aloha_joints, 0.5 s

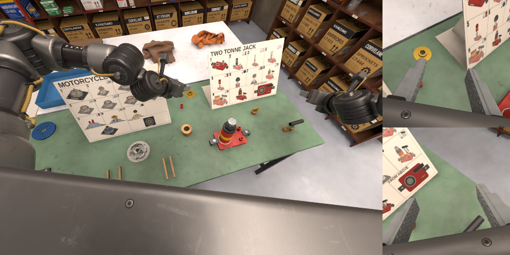R joints 89 71 -101 123 -45 -51 -45, 571 -441 236, 78 -17 -60, -21 -98 0, 78. L joints 90 33 -100 125 -48 -52 -43, 569 95 244, 73 -35 -59, -44 -90 -1, 54. Torso joints 740. Base. Camera 117 7 669, 51 5 -86, 11 -99 0
[1.571, 0.576, -1.753, 2.178, -0.841, -0.916, -0.746, 0.49, 1.548, 1.236, -1.754, 2.142, -0.792, -0.898, -0.784, 0.71, 0.740, 0.000, 0.000, 0.000]

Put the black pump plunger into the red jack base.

[1.569, 0.574, -1.748, 2.180, -0.850, -0.919, -0.740, 0.49, 1.706, 0.917, -1.945, 1.753, -1.286, -0.378, -0.004, 0.42, 0.740, 0.000, 0.000, 0.000]
